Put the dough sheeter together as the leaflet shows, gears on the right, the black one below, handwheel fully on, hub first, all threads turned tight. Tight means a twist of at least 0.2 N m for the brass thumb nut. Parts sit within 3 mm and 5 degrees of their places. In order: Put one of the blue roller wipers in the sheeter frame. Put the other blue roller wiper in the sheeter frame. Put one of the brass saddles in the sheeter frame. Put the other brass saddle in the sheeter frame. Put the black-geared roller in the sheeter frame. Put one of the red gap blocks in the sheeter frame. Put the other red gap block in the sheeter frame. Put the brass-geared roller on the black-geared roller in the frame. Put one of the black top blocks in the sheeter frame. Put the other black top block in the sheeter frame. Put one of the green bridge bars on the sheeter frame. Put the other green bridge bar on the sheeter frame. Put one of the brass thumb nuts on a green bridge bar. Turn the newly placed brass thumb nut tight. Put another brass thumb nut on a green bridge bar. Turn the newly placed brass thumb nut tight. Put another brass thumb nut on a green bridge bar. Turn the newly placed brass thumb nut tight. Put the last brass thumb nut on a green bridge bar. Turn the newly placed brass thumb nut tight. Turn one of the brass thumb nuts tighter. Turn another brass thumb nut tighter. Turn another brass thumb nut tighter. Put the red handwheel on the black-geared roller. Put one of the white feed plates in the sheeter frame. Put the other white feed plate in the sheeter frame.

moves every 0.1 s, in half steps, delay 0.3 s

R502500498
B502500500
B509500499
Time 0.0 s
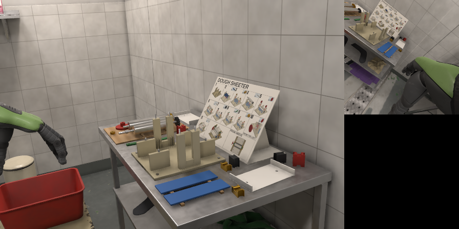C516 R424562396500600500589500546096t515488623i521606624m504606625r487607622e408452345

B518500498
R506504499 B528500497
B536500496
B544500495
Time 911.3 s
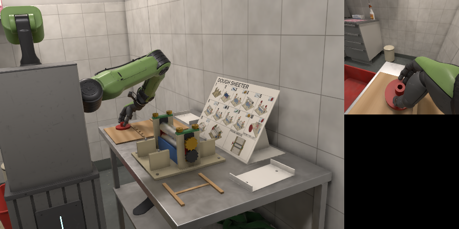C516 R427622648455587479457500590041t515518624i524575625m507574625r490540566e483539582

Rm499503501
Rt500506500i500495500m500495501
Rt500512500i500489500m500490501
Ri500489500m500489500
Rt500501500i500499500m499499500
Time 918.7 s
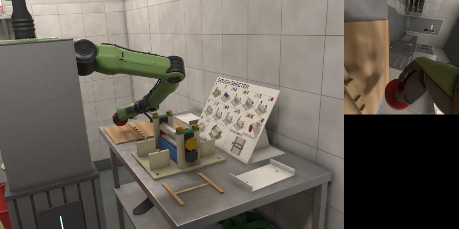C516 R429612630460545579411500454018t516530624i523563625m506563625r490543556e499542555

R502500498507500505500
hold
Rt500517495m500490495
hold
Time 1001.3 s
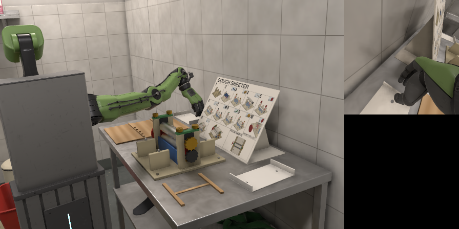C516 R528614652511595530557518420028t515525624i521568625m504568625r487569622e470579596

R499494494500498500500
hold
hold
hold
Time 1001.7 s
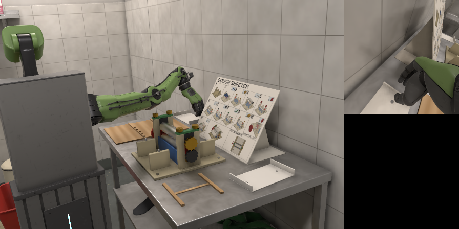C516 R528614652511595530557518420028t515525624i521568625m504568625r487569622e470578595

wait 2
R497510495e500512500
R497528495e500528500
R497542497e500540500
R497546497e498544500
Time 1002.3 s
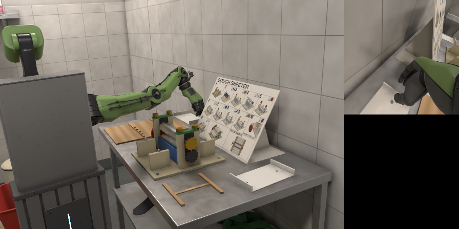C516 R528614652511595530558518420028t515525624i521568625m504568625r487569622e470579595

R497542495e500544500
R497532495e500536500
R497514495e500518500
hold
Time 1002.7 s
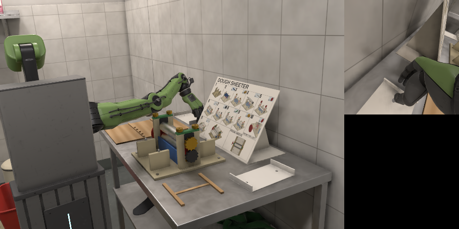C516 R528624652511595530558518420028t515525624i521568625m504568625r487569622e470589595

Rr500501500
hold
hold
Rt500504500i500496500m500495500r500495500
hold
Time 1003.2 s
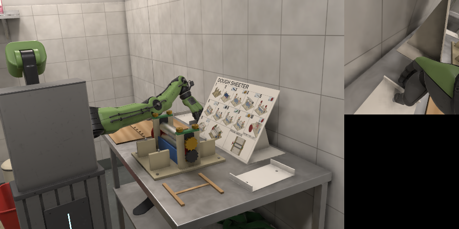C516 R528626652511595530558518420028t515525624i521568625m504568625r487569621e470591595

Rt500504500i500496500m500495500r500495500
Rt500504500i500495500m500495500r500495500
Rm500495500r500495500
Rt500504500i500495500m500495500r500495500
Rt500504500i500495500m500495500r500495500
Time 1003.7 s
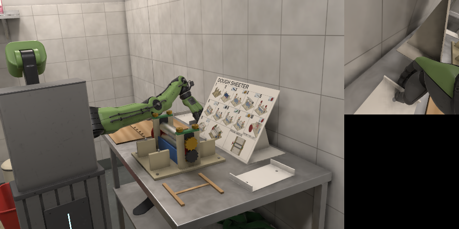C516 R528626652511595530558518420020t515529624i521564625m504563625r487564621e470591595

Rt500504500i500495500m500495500r500495500
Rt500504500i500495500m500495500r500495500
Rt500504500i500494500m500495500r500495500
Rt500504500i500494500
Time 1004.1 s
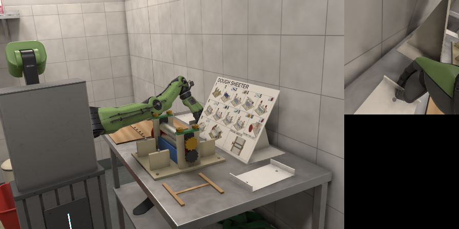C516 R528626652511595530558518420008t515534624i521558625m504556625r487557622e470591595

Rt500504499i500497499m500499499r500495500
Rt502516494i499492496m500497498
Rt503527488i498487493m500494496
Rt503530486i499486492m500493496
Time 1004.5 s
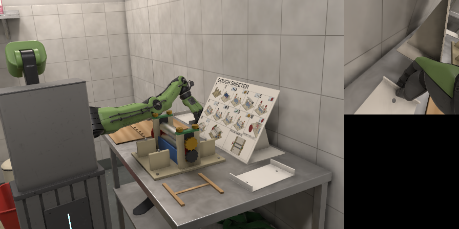C516 R528626652511595530558518420002t515536625i521553627m504552626r487551622e470591595

Rt503531486i499483491m501491496r501495498
Rt503529487
hold
hold
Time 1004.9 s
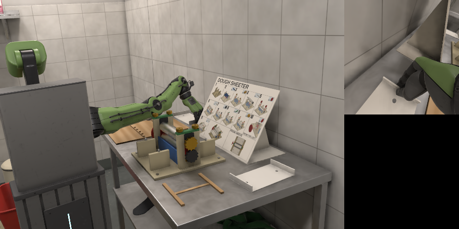C516 R528626652511595529558518420000t515538624i521553626m504551624r487549622e470591595

hold
hold
hold
hold
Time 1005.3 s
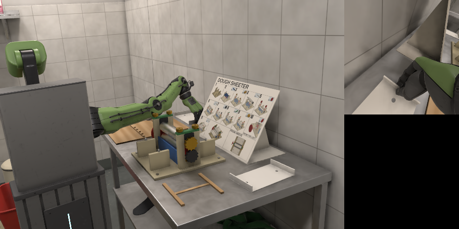C516 R528626652511595529558518420000t516538624i521553625m505550625r487547621e470591595

R497494497
R497482497e500484500
R497466497e500466500
R497454497e500456500
R497446495e502454500
R497444497e502454500
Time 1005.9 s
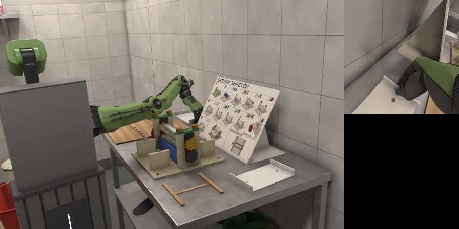C516 R528623652511595529558518420000t516538624i521553625m505550625r487547621e470590595

R497450497e500456500
R497464497e498458500
R497480497e498470502
hold
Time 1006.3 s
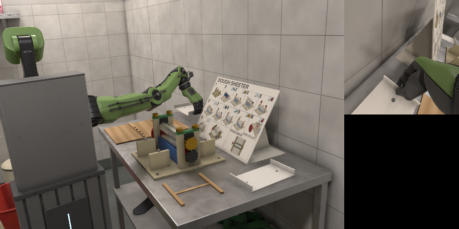C516 R528612652511595530558518421000t516538624i521553625m505550625r487547621e470580595

hold
R497500497502500500500
hold
hold
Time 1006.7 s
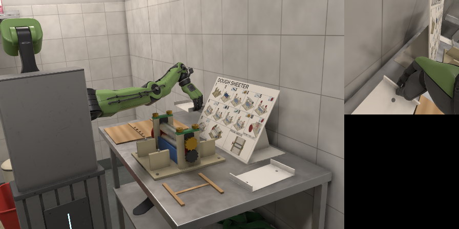C516 R528608652511595529558518420000t516538624i521553625m505550625r487547621e470573595

R495494495t501530486i498482492
R495490495e500492500
R497484495e500484500
R497476495e500476500
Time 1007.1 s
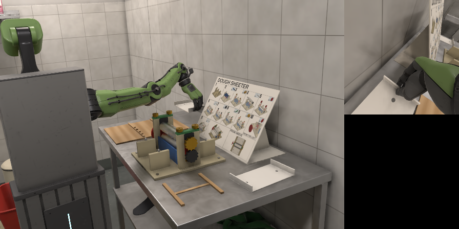C516 R528608652511595530558518420000t516538624i521553625m505550625r487547621e470573595

R497468495e500468500
R497462495e500462500
R497456495e500460500
R497450497e502460500
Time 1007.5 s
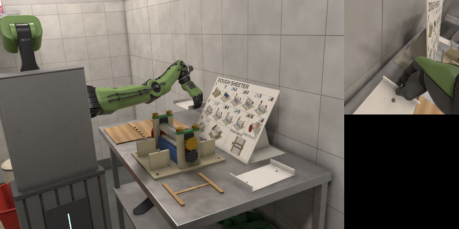C516 R528604652511595530558518420000t516538624i523552626m505550625r487547622e470571595

R497452497e500458500
R497456495e500458500
R495460495e500460500
R495460497e500462500
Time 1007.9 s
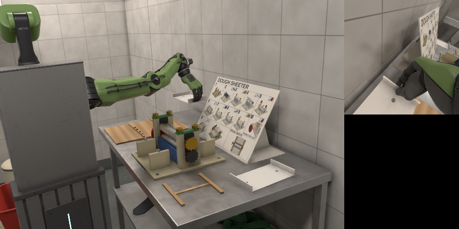C516 R528594652511595530558518421000t516538624i523552626m505550625r487547622e470562595

R497460497e500460500
R497458497e500458500
R497456495e500458500
R497456495e500460500
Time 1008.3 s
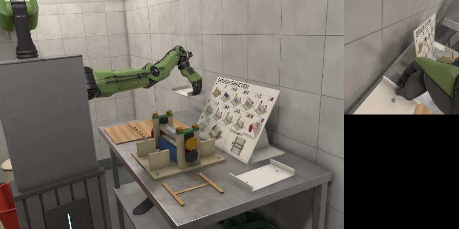C516 R528584652511595530558518420000t516538624i523552626m505550625r487547622e470551595

R497458495e500460500
R497460497e500460500
R497458497e500458500
R495454495e500458500
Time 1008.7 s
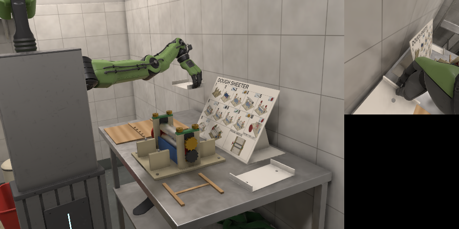C516 R528576652511595530558518420000t516538624i523552626m505550625r487547622e470544595

R495456495e500460500
R497460495e500460500
R497460497e500460500
R497456497e500458500
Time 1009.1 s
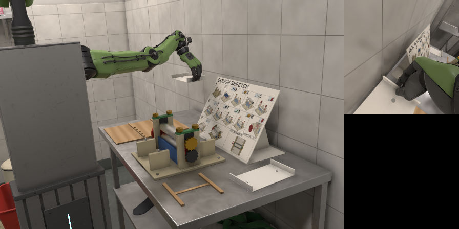C516 R528567652511595530558518420000t516538624i523552626m505550625r487547622e470535595

R495454495e500458500
R495458495e500460500
R497458495e500460500
R497456495e500458500
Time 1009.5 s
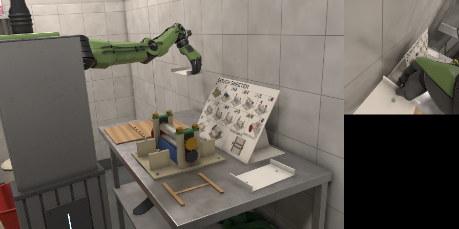C516 R528558652511595530558518420000t516538624i523552626m505550625r487547622e470525595

R497456495e500458500
R497456495e500458500
R495458495e500458500
R495458495e500458500
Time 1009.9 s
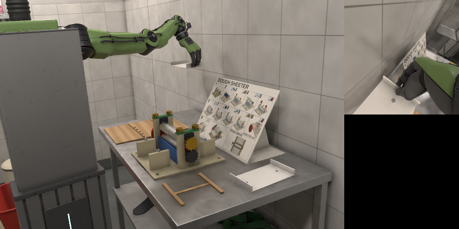C516 R528549652511595530558518420000t516538624i523552626m505550625r487547622e470516595

R495458495e500458500
R497456495e500458500
R497456495e500458500
R497456495e500458500
